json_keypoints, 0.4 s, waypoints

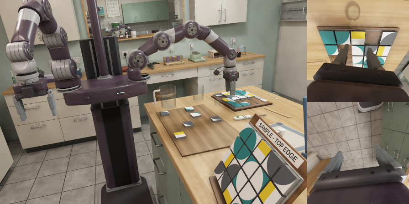R 423 -243 232, 0 0 -100, 0 100 0, 94. L 113 718 72, 0 5 -100, -99 16 0, 54. Base. Camera 1226 29 515, -92 18 -35, 22 97 -9
{"right": {"points": [423.2, -242.4, 352.0, 423.1, -299.6, 232.1, 423.1, -185.6, 231.9]}, "left": {"points": [112.1, 712.4, 192.3, 76.0, 724.3, 72.6, 149.2, 712.4, 72.3]}, "base": [0.0, 0.0, 0.000]}

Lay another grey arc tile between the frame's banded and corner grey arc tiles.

{"right": {"points": [424.2, -242.7, 351.7, 424.0, -299.7, 231.7, 424.0, -185.7, 231.7]}, "left": {"points": [242.1, 640.4, 200.6, 216.3, 666.7, 80.5, 275.5, 622.0, 80.9]}, "base": [-0.1, 0.1, 0.000]}
